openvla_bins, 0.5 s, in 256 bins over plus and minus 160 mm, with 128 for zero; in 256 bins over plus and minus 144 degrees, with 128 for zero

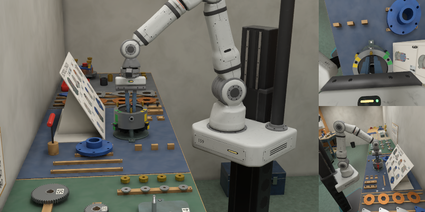R -107 11 1660, 1 99 16, -99 2 -10, 11. Base. Camera 611, 1 -96 -29

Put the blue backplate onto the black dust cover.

127 111 122 128 128 128 23 128 128 128
